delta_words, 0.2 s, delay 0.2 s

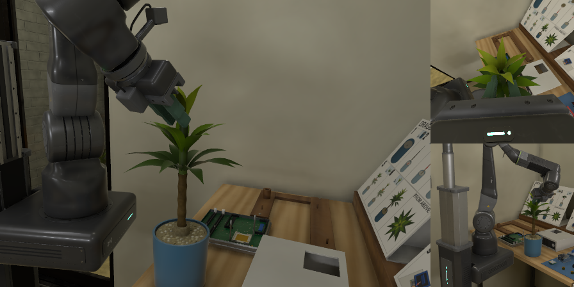R -64 72 522, 45 64 62, 81 0 -58, 22. Base. Camera 407, 1 21 98, 100 -5 0

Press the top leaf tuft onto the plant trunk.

R left 34 up 49 near 48 tipaway 0 open 10 B500500500
